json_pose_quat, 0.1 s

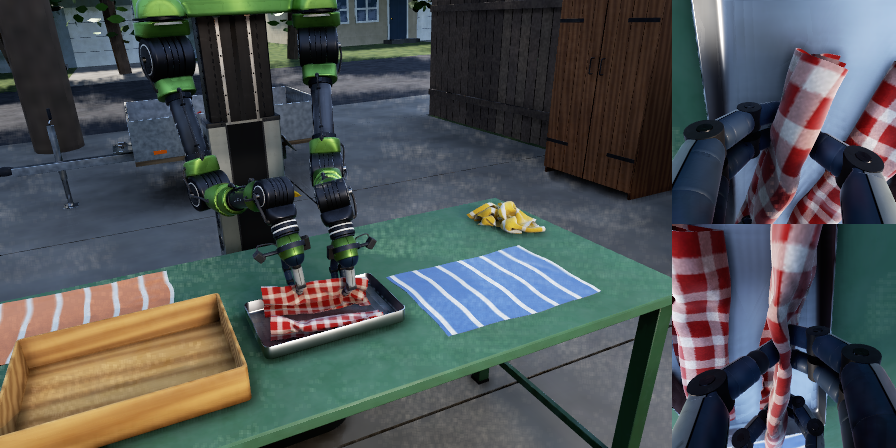R 584 -55 71, -11 12 -99, -99 3 12, 0, tips 0 -6 144, 12 7 146, -12 8 146. L 600 56 44, -11 0 -99, 99 -1 -11, 0, tips 0 6 143, 12 -7 145, -12 -8 145. Base. Camera 1601 -354 673, -86 34 -39, 39 92 -5
{"right": {"position": [0.584, -0.055, 0.071], "rotation": [0.002, -0.691, 0.718, 0.084], "gripper": 0.000, "thumb": [0.000, -0.006, 0.144], "index": [0.012, 0.007, 0.146], "middle": [-0.012, 0.008, 0.146]}, "left": {"position": [0.600, 0.056, 0.044], "rotation": [0.041, -0.708, -0.704, 0.040], "gripper": 0.000, "thumb": [0.000, 0.006, 0.143], "index": [0.012, -0.007, 0.145], "middle": [-0.012, -0.008, 0.145]}, "base": [0.000, 0.000, 0.000]}

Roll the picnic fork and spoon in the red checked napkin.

{"right": {"position": [0.567, -0.055, 0.063], "rotation": [-0.026, -0.691, 0.714, 0.108], "thumb": [0.000, -0.004, 0.143], "index": [0.012, 0.006, 0.146], "middle": [-0.012, 0.006, 0.145]}, "left": {"position": [0.584, 0.056, 0.036], "rotation": [0.066, -0.706, -0.702, 0.067], "thumb": [0.000, 0.004, 0.142], "index": [0.012, -0.005, 0.144], "middle": [-0.012, -0.005, 0.144]}}
